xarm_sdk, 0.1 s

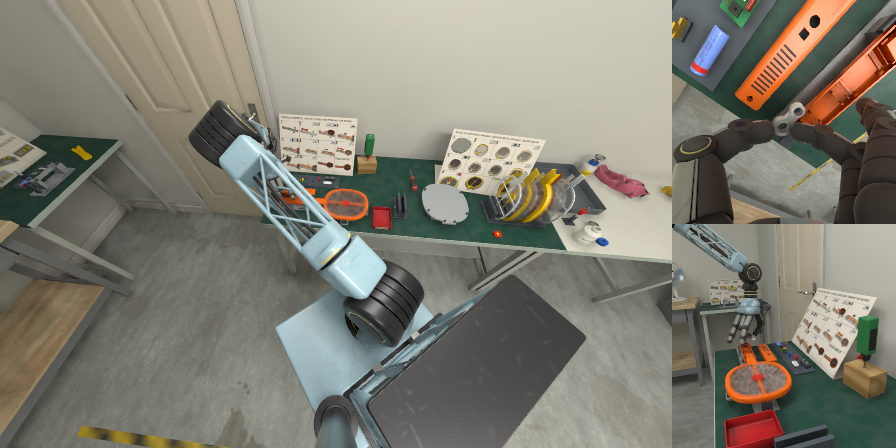R 832 -37 73, -8 0 -100, -100 0 8, 17, tips 0 -23 158, 30 95 176, 0 17 160, -30 109 170. Camera 0 164 912, 47 -32 -82, -55 -83 0
arm.set_servo_cartesian([831.7, -37.3, 73.1, 175.5, -0.1, -89.9])
arm.set_gripper_position(92)
arm.move_thumb(0.0, -22.6, 157.8)
arm.move_index(30.3, 95.1, 175.8)
arm.move_middle(0.0, 17.2, 160.3)
arm.move_ring(-30.3, 108.6, 169.9)

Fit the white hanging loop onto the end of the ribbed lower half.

arm.set_servo_cartesian([819.5, 2.3, 70.0, 175.2, -0.1, -89.8])
arm.set_gripper_position(9)
arm.move_thumb(0.0, -19.9, 156.5)
arm.move_index(30.3, 94.7, 176.0)
arm.move_middle(0.0, 11.4, 157.6)
arm.move_ring(-30.3, 108.4, 170.2)
